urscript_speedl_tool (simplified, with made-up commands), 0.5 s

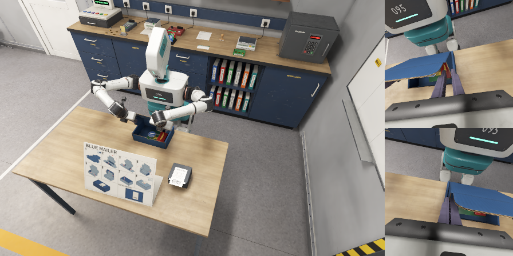R -356 996 941, 16 87 47, 96 -3 -27, 2. L -148 977 860, 2 87 49, 95 14 -28, 16. Base. Camera 1952, 2 75 67, 100 -3 0

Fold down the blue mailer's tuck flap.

right: speedl(in_tool([0.000, 0.000, 0.000, 0.00, 0.00, 0.00]), a=5)
right: rq_move(255)
left: speedl(in_tool([0.013, 0.056, -0.060, 0.82, 0.30, -0.58]), a=5)
left: rq_move(188)
set_base([0.000, 0.000, 0.000])
